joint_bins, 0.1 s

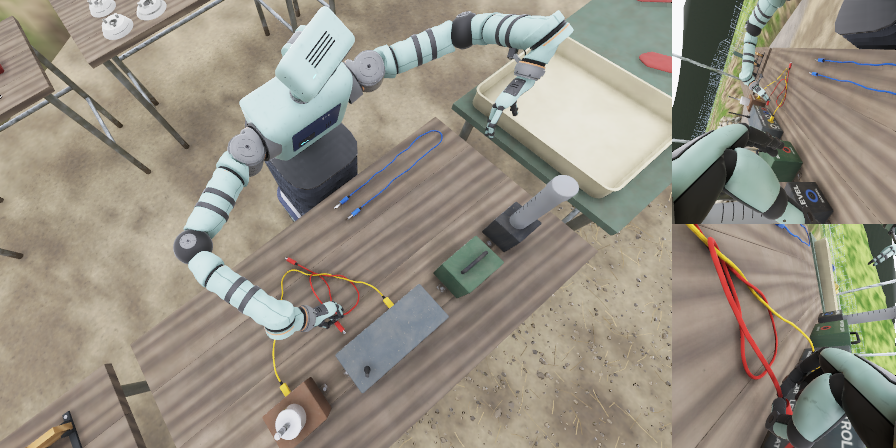R joints 90 83 -77 83 150 -55 -83, 648 -319 42, 48 0 -88, 0 100 0, 0, tips 15 30 91, 16 45 92, 6 37 56. L joints 84 91 -32 85 160 -107 -35, 546 349 253, 34 0 -94, 0 100 0, 81, tips 13 10 103, 18 -89 104, 3 -90 105. Torso joints 112. Base. Camera 732 -277 944, -33 15 -93, 61 78 -10

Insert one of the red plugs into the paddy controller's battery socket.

128 128 129 126 128 127 127 0 128 128 128 128 128 128 128 128 128 128 128 128 128 128 128 128 255 128 128 128 128 128 128 128 128 128 128 128 128 128
